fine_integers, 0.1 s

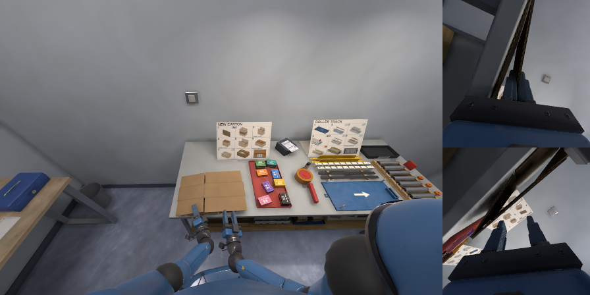R 408 -108 80, 99 -5 -12, 10 87 49, 44. L 497 85 31, 97 24 -8, 2 21 98, 7. Base. Camera 110 -15 932, 69 -12 -72, -17 -99 0
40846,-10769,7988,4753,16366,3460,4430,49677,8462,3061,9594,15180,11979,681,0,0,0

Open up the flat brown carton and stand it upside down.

40773,-10733,8038,4749,16364,3454,4430,49641,8797,3957,9117,15698,11167,0,4,-6,-2
